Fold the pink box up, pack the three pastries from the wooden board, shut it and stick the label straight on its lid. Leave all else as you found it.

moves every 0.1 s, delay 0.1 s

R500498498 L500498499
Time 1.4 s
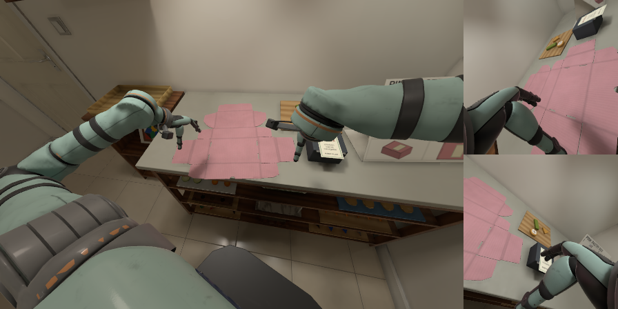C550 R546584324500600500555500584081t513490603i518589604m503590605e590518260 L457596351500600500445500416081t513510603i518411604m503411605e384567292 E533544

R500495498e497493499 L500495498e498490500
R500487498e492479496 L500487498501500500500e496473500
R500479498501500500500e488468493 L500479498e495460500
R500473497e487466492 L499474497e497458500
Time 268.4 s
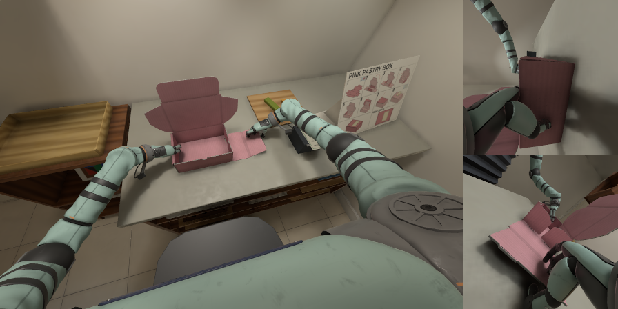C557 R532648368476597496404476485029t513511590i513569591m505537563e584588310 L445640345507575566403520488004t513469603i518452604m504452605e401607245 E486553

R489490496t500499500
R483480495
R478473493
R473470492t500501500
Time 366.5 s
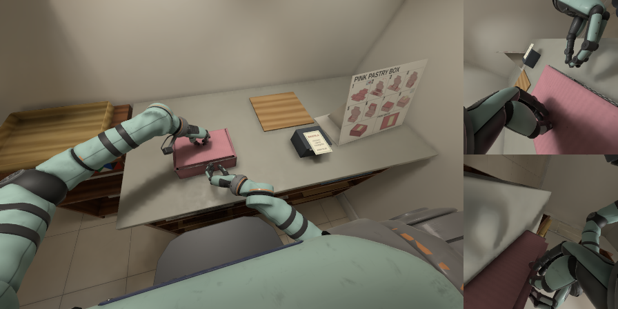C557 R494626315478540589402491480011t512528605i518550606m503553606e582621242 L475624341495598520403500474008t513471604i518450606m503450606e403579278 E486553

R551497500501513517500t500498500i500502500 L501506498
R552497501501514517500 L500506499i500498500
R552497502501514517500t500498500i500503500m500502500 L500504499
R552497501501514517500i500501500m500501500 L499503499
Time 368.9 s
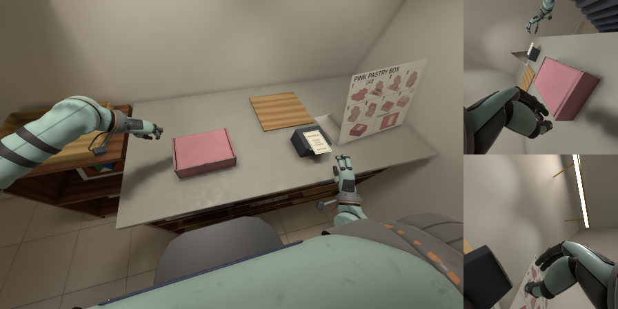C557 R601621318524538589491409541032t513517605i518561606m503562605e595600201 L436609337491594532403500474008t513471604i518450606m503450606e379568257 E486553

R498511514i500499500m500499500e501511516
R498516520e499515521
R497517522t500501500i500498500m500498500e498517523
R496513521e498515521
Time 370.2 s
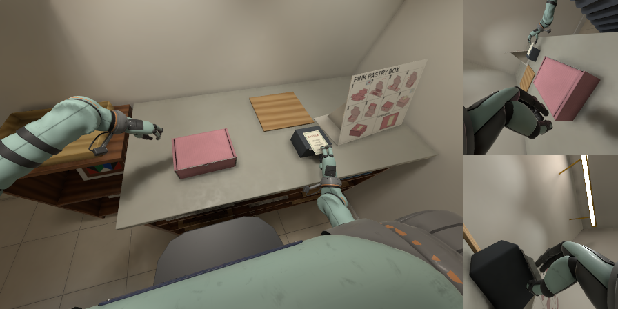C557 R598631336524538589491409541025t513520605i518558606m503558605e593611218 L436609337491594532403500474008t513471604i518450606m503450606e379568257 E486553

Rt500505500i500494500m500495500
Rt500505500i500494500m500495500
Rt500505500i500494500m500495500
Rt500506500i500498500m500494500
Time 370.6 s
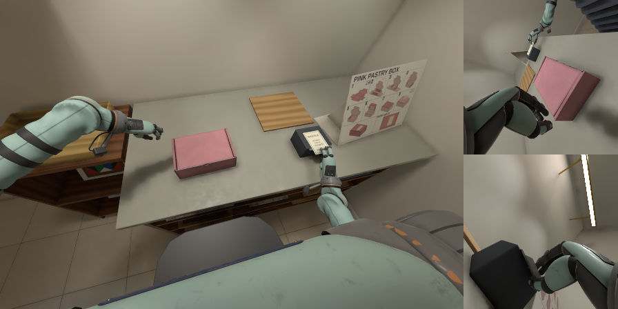C557 R598631336524538589491409541013t513526605i518551606m503552605e593611218 L436609337491594532403500474008t513471604i518450606m503450606e379568257 E486553

Rt500506500i500499499m500494500
Rt500506500m500494500
Rt500502499i499495499m500499499
Rt500505498i499493498m501498498
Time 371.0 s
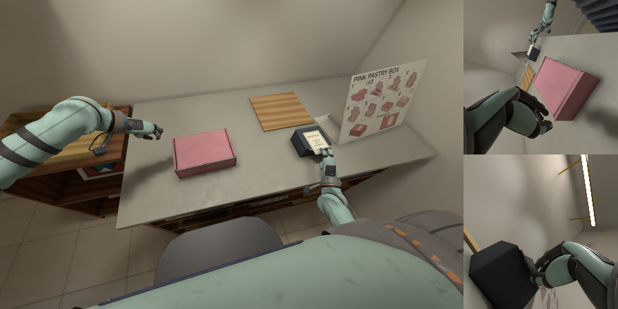C557 R598631336524538589491409541002t513533605i518550606m503546606e593611218 L436609337491594532403500474008t513471604i518450606m503450606e379568257 E486553

Rt500508496i499491497m501497497
Rt501509497i499490497m501496498
Rt501507497m500496498
Re514494503
Re530486509
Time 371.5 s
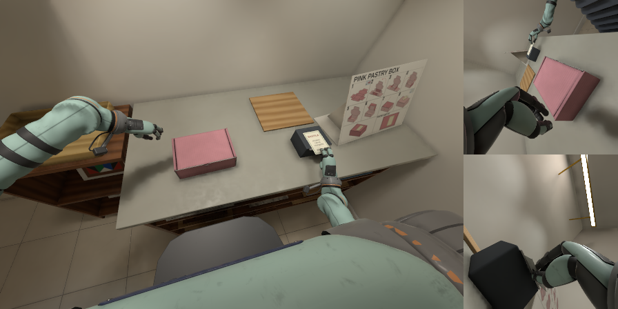C557 R598630336524538589491409541000t513536604i517547606m504546605e594611218 L436609337491594532403500474008t513471604i518450606m503450606e379568257 E486553

Rm500497499e538480514
Re539477519
Re538475524
R500500499e536473530
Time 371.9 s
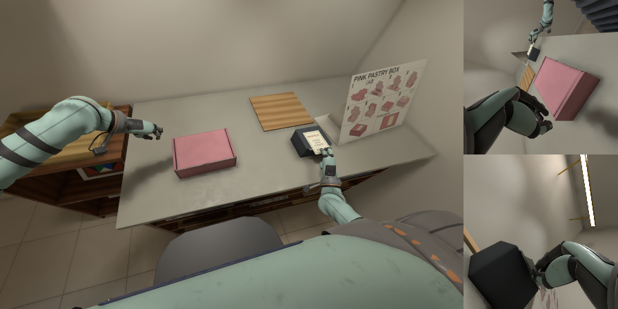C557 R598630336524538590491409541000t513536604i517547606m503545605e608603223 L436609337491594532403500474008t513471604i518450606m503450606e379568257 E486553

Re533472535
Re528473538
R500501499e522474541
Re517475542
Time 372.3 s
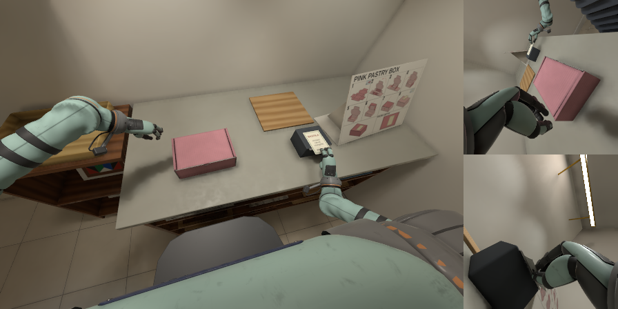C557 R598630336524538590491409541000t513536603i517547606m503546605e623591237 L436609337491594532403500474008t513471604i518450606m503450606e379568257 E486553

R501495498e511480528
R502486496
R502476492
R503469487t499508497
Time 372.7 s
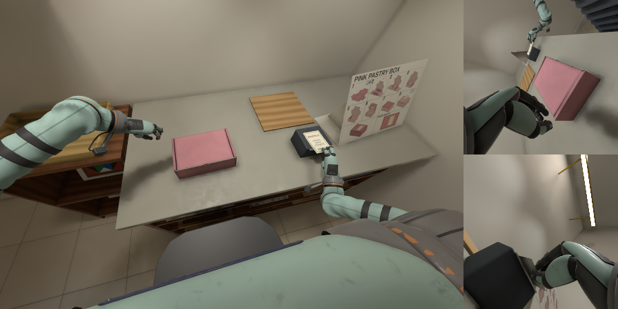C558 R599627334524539589491409541000t514536603i517545605m503545605e629582248 L436609336491594532403500474008t513471604i518450606m503450606e379568256 E486553

R503464485
R502462485
R491467488
R476476492501500499500
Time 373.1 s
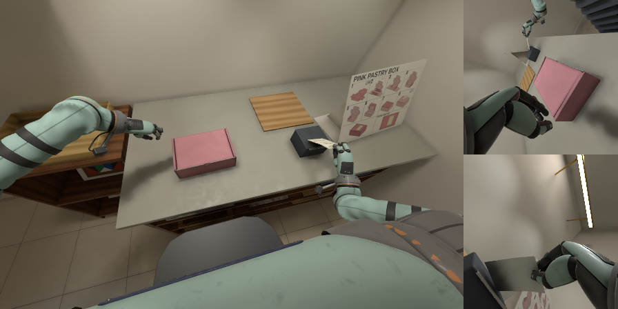C557 R599612329524539589491410542000t514536603i517545605m503545605e634567247 L436609337491594532403500474008t513471604i518450606m503450606e379568257 E486553

R462485496502499498500
R452492499e488539498
R447496500501498499500
R446497500501498498500
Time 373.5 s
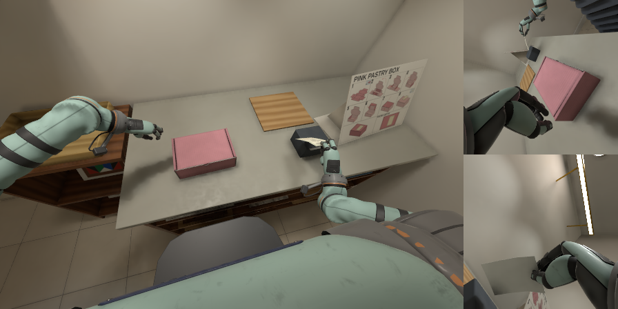C557 R581607328524538589489409541000t514536603i517545605m503545605e631575244 L436609337491594532403500474008t513471604i518450606m503450606e379568257 E486553

R445498501501497498500
R445498501501497499500
R445498501501497499500
R445497501500497498500e461539512
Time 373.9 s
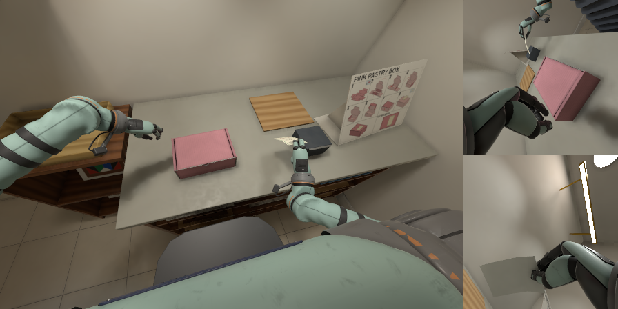C557 R557607329523536590486409540000t514536603i517545605m503545605e618598245 L436609337491594532403500474008t513471604i518450606m503450606e379568257 E486553

R446498500500497498500e458534513
R446498501501497498500e455531511
R445498501e453527511
R445498500500497499500
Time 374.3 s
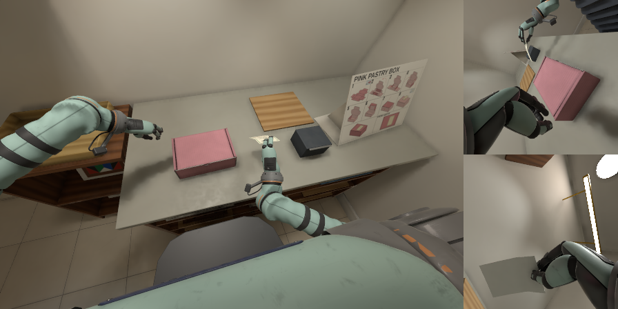C557 R533606330522534591482409538000t514536603i517545605m503545605e599614249 L436609337491594532403500474008t513471604i518450606m503450606e379568257 E486553

R446498500500497498500
R446499501t498507497
R446498501500497499500e453509516
R446498501500497498500e456504520
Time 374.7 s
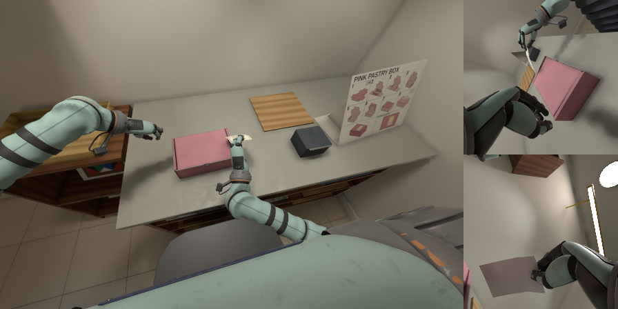C557 R509606331521534592480410538000t513536603i517545605m503545605e576623253 L436609337491594532403500474008t513471604i518450606m503450606e379568257 E486553

R447498501501497498500e455501517
R448498500e455499512
R455498500500498499500e460497510
R465498500500498499500
